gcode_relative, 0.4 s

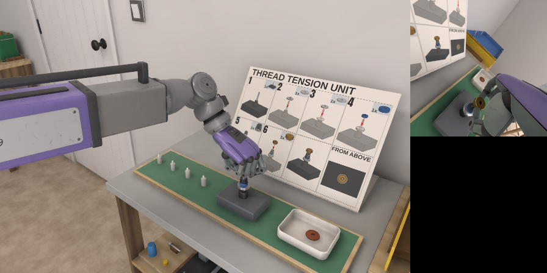R 690 -137 101, 1 1 -100, 27 -96 -1, 3, tips 18 30 104, 18 65 105, 7 32 70, -8 29 64, -17 31 56. Base. Camera 239 -523 531, 58 66 -48, 74 -67 -3

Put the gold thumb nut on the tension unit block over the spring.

G91 G1 X0.7 Y2.6 Z-0.2 A0.1 B0.2 C-50.7 S0.0
